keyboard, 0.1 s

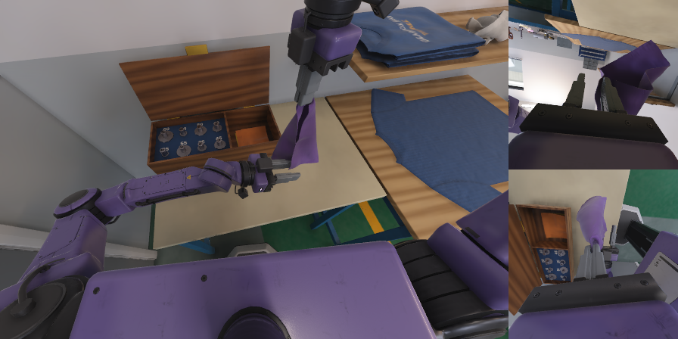R 99 223 296, 0 100 0, 46 0 -89, 2. L 108 423 240, 95 24 21, -22 0 98, 32. Base. Head -6 60. Camera 607, 0 87 50, 100 0 0

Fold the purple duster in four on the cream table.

R> x2
